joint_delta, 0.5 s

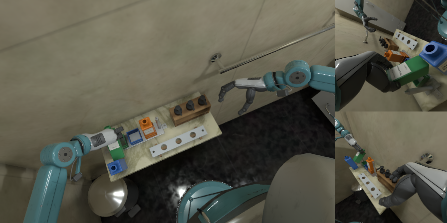R joints 32 70 -47 117 96 -36 16, 391 -189 185, -25 59 -77, 92 38 0, 67, tips 15 6 124, 21 88 125, 4 88 125. L joints 44 57 -47 96 93 -56 -81, 499 258 155, 42 -3 -91, 6 100 0, 41, tips 15 -19 124, 21 -73 125, 4 -75 125. Torso joints 374. Base. Camera 192 111 859, 39 -11 -92, -44 -90 -7

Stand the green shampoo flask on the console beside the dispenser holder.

R500500500500500500500499t500500500i500500500 L480509509520486543484485t501475494i499514497m500508498 B500500500
